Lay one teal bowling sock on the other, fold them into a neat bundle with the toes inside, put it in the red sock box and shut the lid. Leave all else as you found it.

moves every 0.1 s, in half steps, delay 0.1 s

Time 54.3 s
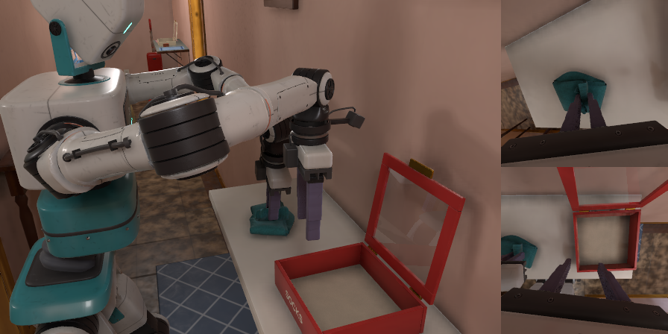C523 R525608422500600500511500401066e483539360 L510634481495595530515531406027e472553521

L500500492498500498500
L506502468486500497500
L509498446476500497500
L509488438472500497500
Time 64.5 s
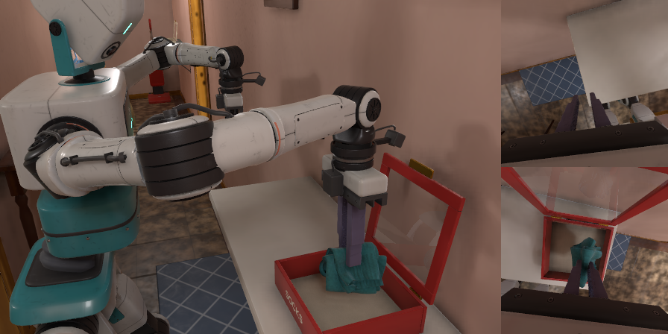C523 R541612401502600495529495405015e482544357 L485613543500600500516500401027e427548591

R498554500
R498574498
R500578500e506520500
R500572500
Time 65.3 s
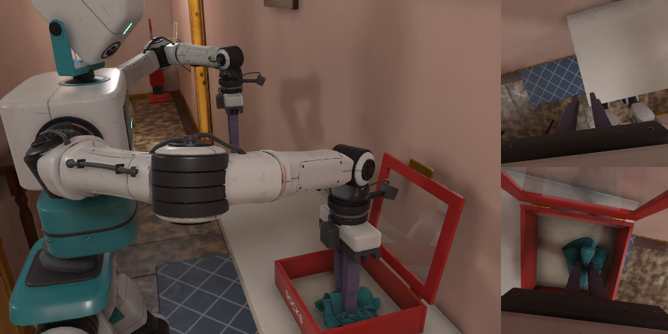C523 R541637401502600495529495405015e484552357 L485613543500600500516500401027e427548591

hold
hold
hold
R498512506500500502540
R495512512500500502540
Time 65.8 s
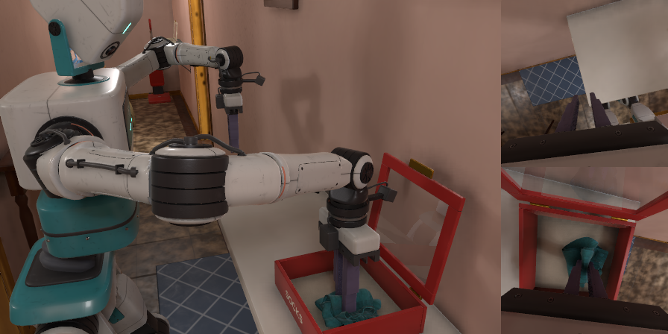C523 R540637401502600495529494405015e484552357 L484613543500600500516500401027e427548591

R493512518502500502540
R493512520502498502540
R495508514500498500540
R496502506500500500528
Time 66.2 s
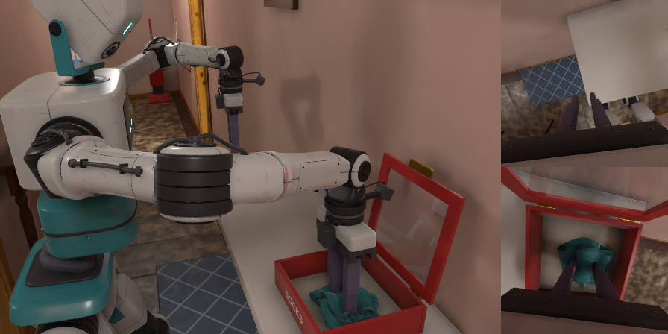C523 R540638405502600495530495405063e485552358 L485613543500600500516500401027e427548591

R498480504
R498454504
R502428506e494470502
R508412506e496466506
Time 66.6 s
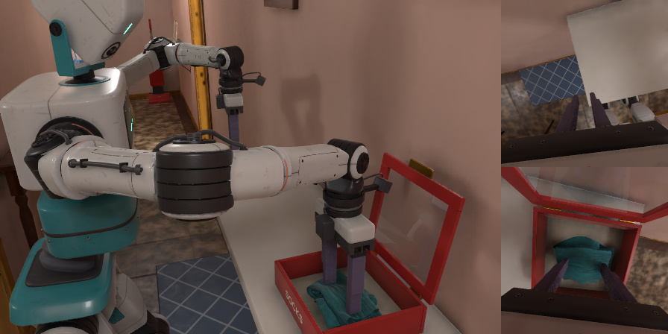C523 R539631406502600495530495405080e484549358 L485613543500600500516500401027e427548591

R519406511502500496500e496466508
R531406514505500490500e496468508
R543406514507500486500e499470512
R549406517507500486500e503472518
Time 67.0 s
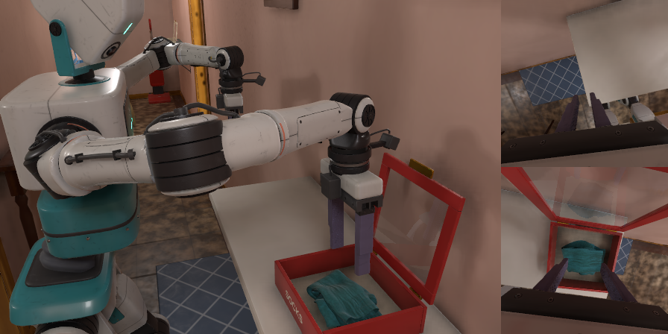C523 R544611408507600498530496405080e483542360 L485613543500600500516500401027e427548591

R551408519507500486500e505470524
R551408517507500486500e505470526
R551406517507498484500e507470528
R551408517507498484500e506470532
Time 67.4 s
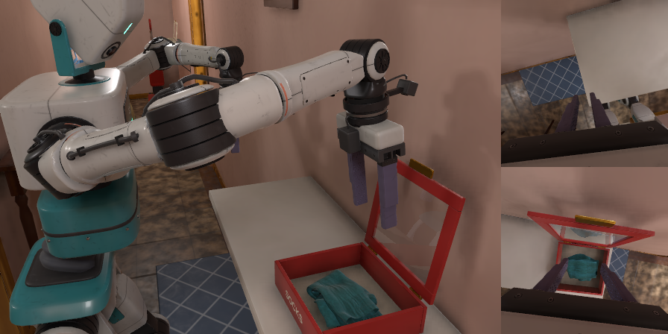C523 R556590412517598504530498404080e485535366 L485613543500600500516500401027e427548591

R545418514507500486500
R537434512505500490500
R522462507502500494500
R506488502
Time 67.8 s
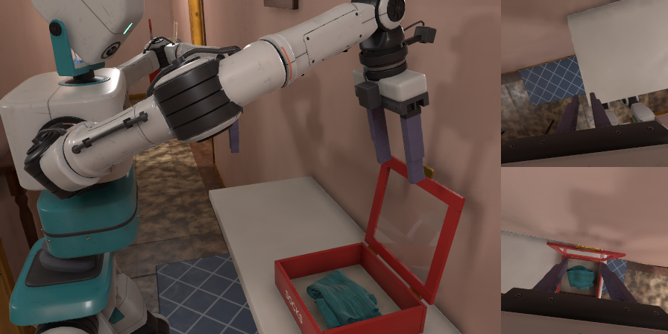C523 R565573415525596508530500405080e486531373 L485613543500600500516500401027e427548591

hold
hold
hold
hold
R518506505500500500504
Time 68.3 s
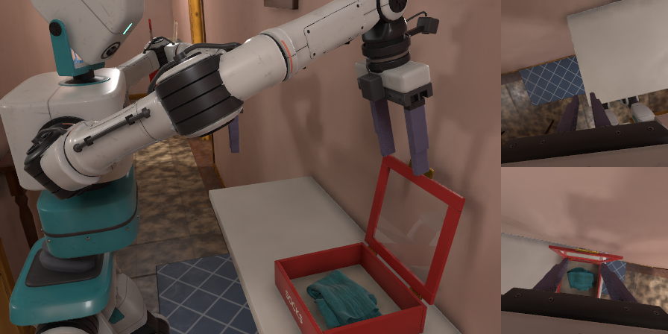C523 R565573415526596508530500405080e486531373 L485613543500600500516500401027e427548591

R536512510
R539518512
R534522510500502498500
R520526505
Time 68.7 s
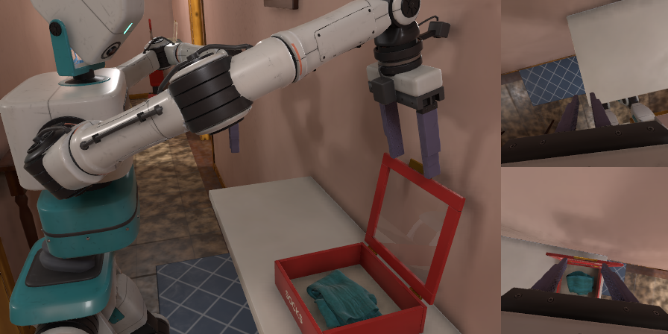C523 R572576417526596508530500405084e490533380 L485613543500600500516500401027e427548591

R506526502
R502516500
hold
hold
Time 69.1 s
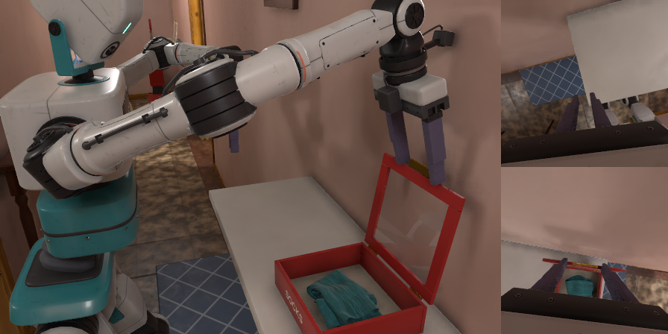C523 R573578418528596508529500404084e490534379 L484613543500600500516500401027e427548591

hold
hold
R500508500500500504471
R500502500
R502500500
